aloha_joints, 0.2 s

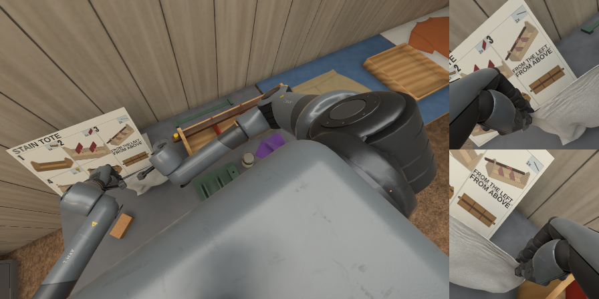R joints 40 32 -88 99 3 -75 104, 475 -16 164, 0 -1 -100, 99 -14 0, 0, tips 16 40 124, 24 48 124, 6 45 123, -14 43 56. L joints 6 45 -47 107 4 -50 55, 495 179 171, 0 -2 -100, -99 12 0, 0, tips 16 -43 123, 24 -51 125, 6 -49 124, -14 -43 56. Torso joints 914. Base. Head -36 64. Camera 101 -36 847, 35 -26 -90, -58 -81 0
[0.097, 0.786, -0.828, 1.861, 0.072, -0.873, 0.967, 0.00, 0.016, -0.043, 0.123, 0.024, -0.051, 0.125, 0.006, -0.049, 0.124, -0.014, -0.043, 0.056, 0.690, 0.566, -1.535, 1.724, 0.059, -1.308, 1.813, 0.00, 0.016, 0.040, 0.124, 0.024, 0.048, 0.124, 0.006, 0.045, 0.123, -0.014, 0.043, 0.056, 0.914, 0.000, 0.000, 0.000, -0.625, 1.119]

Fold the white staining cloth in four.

[0.005, 0.786, -0.846, 1.846, -0.040, -0.801, 1.024, 0.00, 0.023, -0.079, 0.103, 0.022, -0.029, 0.114, 0.006, -0.034, 0.114, -0.013, -0.042, 0.057, 0.629, 0.538, -1.589, 1.697, -0.027, -1.306, 1.877, 0.01, 0.023, 0.078, 0.102, 0.022, 0.028, 0.114, 0.006, 0.029, 0.112, -0.013, 0.043, 0.056, 0.914, 0.000, 0.000, -0.001, -0.624, 1.118]
